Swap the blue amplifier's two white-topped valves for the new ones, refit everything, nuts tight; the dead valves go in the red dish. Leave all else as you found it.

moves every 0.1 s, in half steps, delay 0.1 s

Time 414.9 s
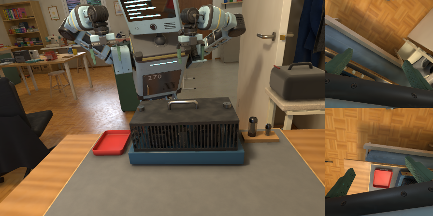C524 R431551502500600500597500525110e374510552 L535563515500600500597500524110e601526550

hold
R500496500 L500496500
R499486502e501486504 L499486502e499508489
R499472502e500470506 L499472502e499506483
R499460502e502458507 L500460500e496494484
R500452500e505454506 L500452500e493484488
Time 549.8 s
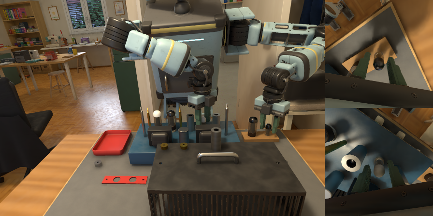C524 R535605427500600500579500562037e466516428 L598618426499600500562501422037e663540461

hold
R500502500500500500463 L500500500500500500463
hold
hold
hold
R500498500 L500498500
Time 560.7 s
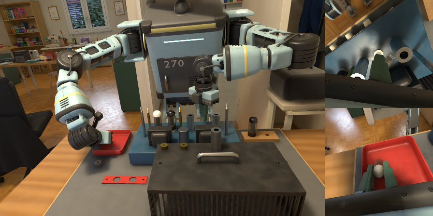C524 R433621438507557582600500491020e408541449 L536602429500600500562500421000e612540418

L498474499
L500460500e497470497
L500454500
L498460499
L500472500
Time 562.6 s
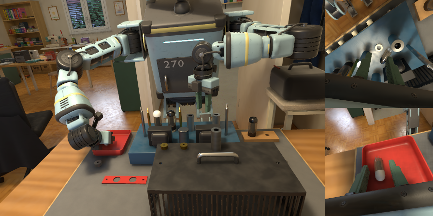C524 R433621438507557582600500491044e408541449 L536591429500600500562500421032e612533417

R500494500 L502500494500506500500
R502478501498500499500 L507502477500522500500
R506456500 L513504464500536500500
R516430496498500499500 L513504462500538500500
R527418493491500502500e482444513 L511504470500532500500
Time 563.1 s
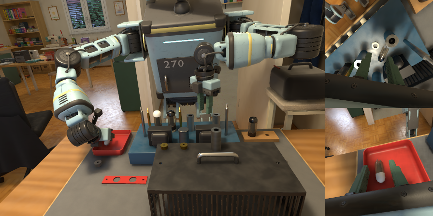C524 R434616438507557582600500491044e406538450 L537591425500600500550500413032e614533418

R536424490470502504500e471430527 L506502485
R546430486453502503500 L503500497
R555424483449502502500 L500498500498500499500
R559422482451502502500
R560420480455502504500
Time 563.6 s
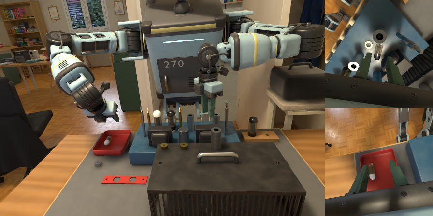C524 R444595435506579561600500491044e399521458 L538592421500600500537500407032e615533418

R560416480455502504500e498444520
R562416481455502504500e503440518
R560416480455502504500e509444513
R556420481457502504500e514444510
R549430483462500503500
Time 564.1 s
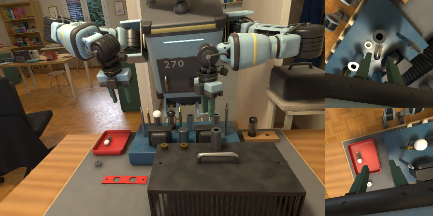C524 R460573429502597523599500489044e399506464 L538592421500600500537500407032e615533418

R537448488472500502500 L500502500
R523468492483500501500
R509486496
R502496499
hold
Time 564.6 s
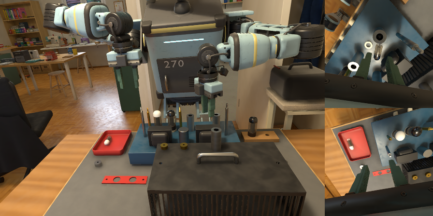C524 R468561427500600500599500489044e402498465 L538592421500600500537500407032e615533418

hold
L500518500500496500500
L499538502500494500500
L499554502
L500558500500498500500
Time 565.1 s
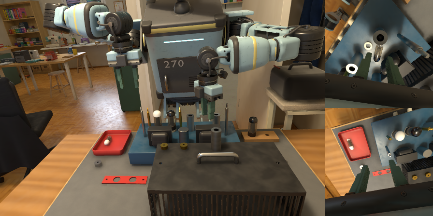C524 R469561427500600500599500489044e402498464 L538596421500600500539500408032e615536418

L500552500
L502538501e498514501
L500526500
L500520500
L500520500
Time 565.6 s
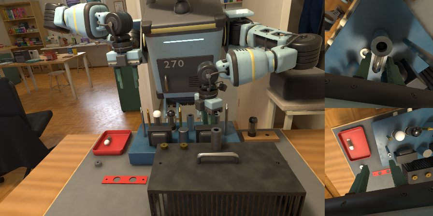C524 R468561427500600500599500489044e402498464 L538607421500600500540500408032e614541419

L500518500
L500510500
hold
hold
L502504501501500498468
hold
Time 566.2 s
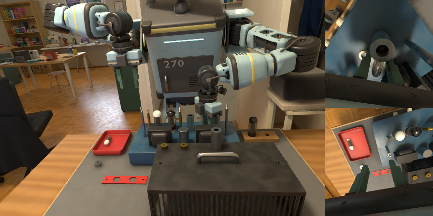C524 R468561427500600500599500489044e402498464 L538610421500600500540500408032e614543419

hold
hold
L504498495
L504488495
L501470498
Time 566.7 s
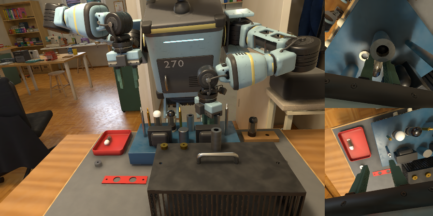C524 R468561427500600500599500489044e402498464 L538610421500600500540500408020e614543419

L498452501
L498438501
L500434500
L500436500e507460498
L499448502
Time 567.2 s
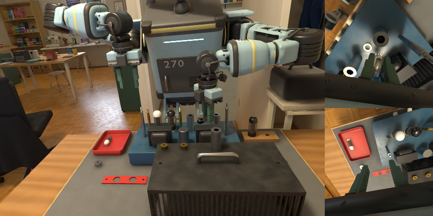C524 R468561427500600500599500489044e402498464 L538596421500600500540500408020e615537418

L500466500
L498486499
hold
L500500500499500502500
hold
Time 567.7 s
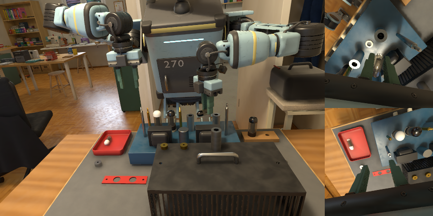C524 R468561427500600500599500489044e402498464 L538590421501600500540500408020e614532418

hold
R513500498498500493506 L496498499501504504500
R530500496498500485500 L494494498499506510500
R549500496498500479500 L492490498496510520500
R564498494498500472500 L490486497495514526500
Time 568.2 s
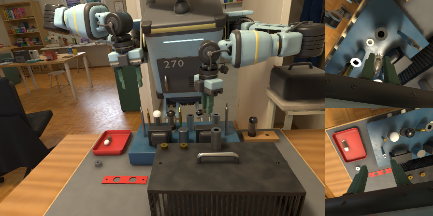C524 R473561426507600499599493489050e402498464 L537589421495600499537501407020e616532419

R575498493497500468500e504512487 L488484497496516528500
R578498491496500465500e504512487 L487482496496518528500
R579496492496500463500e505516485 L484482497495518530500
R577496493496500463500 L484482497495518530500
R577496493496500463500 L486482498495518530500
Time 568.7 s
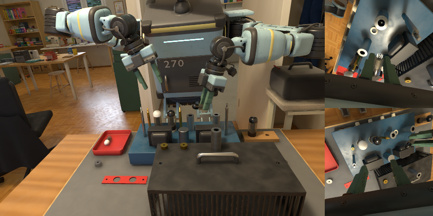C524 R493560424537593496592463489050e403502460 L534584420469595498521505402020e627535423

R576496491496500465500 L486480498495518530500
R573496492497500466500 L488480499495516530500
R566494494496500470500e509518482 L488480499495516530500
R549496496497502476500 L488480499495518530500
R532496497499500483500 L487480500495518530500
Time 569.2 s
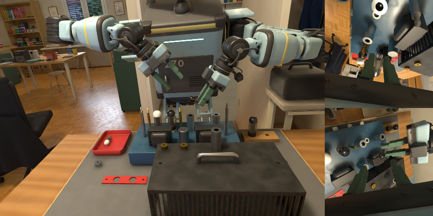C524 R512559422562578493577437491050e406509454 L530579420444583502503505400020e636540429

R515498498498500491500 L488480499496516528500
R504500499 L488482499495514526500
L492486500496510520500e513508512
R500500500 L496492501498508514500
L498494499
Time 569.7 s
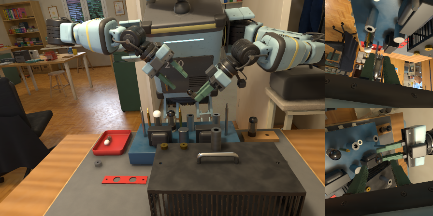C524 R515559422567574492574433491050e406510453 L527574420427568508490500401020e641545434

hold
hold
hold
R511512497500500500487
R523524494
R531534494
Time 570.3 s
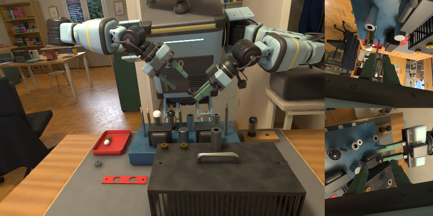C524 R516560421567574492574433491049e407510452 L527574420426567509488500401020e642545434

R535538496
R530534496e530502475
R524526497e522502481
R518518497e518500487 L500500500
R513514500
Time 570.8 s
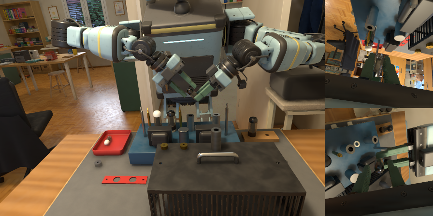C524 R524568420567574492574433491037e414512445 L527574420426567509488500401020e642545434

R506508500
hold
hold
hold
R500500500500500500463
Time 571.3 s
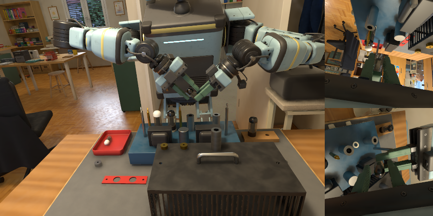C524 R525570420567574492574433491037e416512444 L527574420426567509488500401020e642545434

hold
hold
hold
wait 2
L500500500500500500530
hold
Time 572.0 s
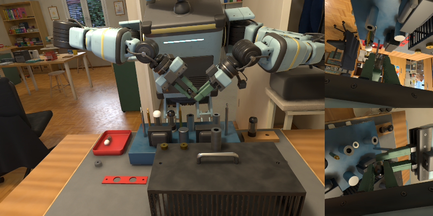C524 R525570420567574492574433491020e416512444 L527574420426567509488500401020e642545434

hold
hold
hold
hold
L506494500
L519482499
